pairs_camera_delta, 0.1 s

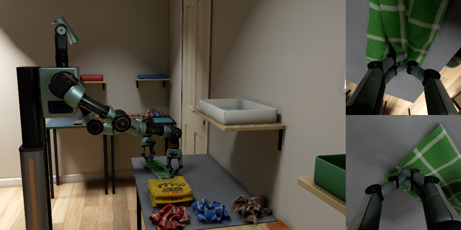R 9 325 1744, 1 97 23, -96 -5 26, 0, tips 0 -6 145, 12 3 146, -12 5 147. L -159 283 1955, 2 99 10, -80 7 -59, 0, tips 0 4 145, 12 -4 147, -12 -2 147. Base. Camera 1413, 1 -98 -18

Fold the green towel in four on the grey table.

R: position x=+0 y=+0 z=+0 thumb thumb_x=+0 thumb_y=+23 thumb_z=-14 index index_x=+0 index_y=-17 index_z=-9 middle middle_x=+0 middle_y=-21 middle_z=-12 | L: position x=+1 y=+1 z=+1 thumb thumb_x=+0 thumb_y=-24 thumb_z=-14 index index_x=+0 index_y=+20 index_z=-11 middle middle_x=+0 middle_y=+18 middle_z=-10 | base forward=+0 left=+0 turn_left=+0.0
